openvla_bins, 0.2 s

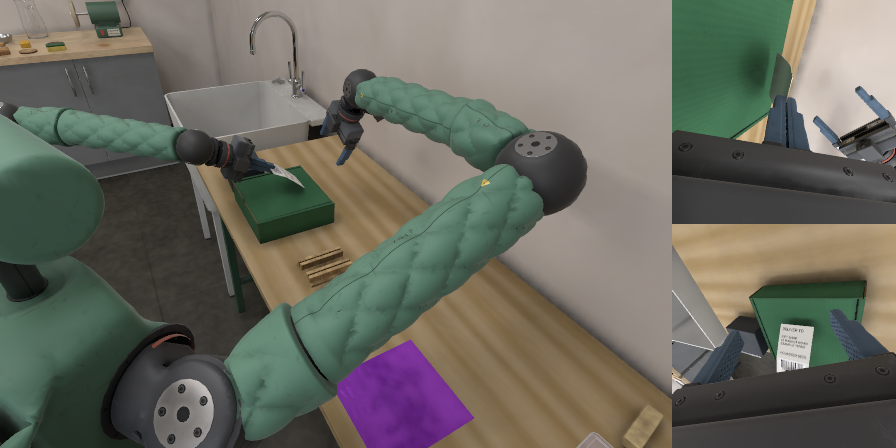R -9 -218 1084, -34 49 81, 42 85 -34, 100. L -186 -158 1085, 77 14 62, 44 -82 -36, 0. Base. Camera 702, 3 -79 -61

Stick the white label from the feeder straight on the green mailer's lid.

128 128 128 128 128 128 231 128 128 128 128 128 128 5 128 128 128
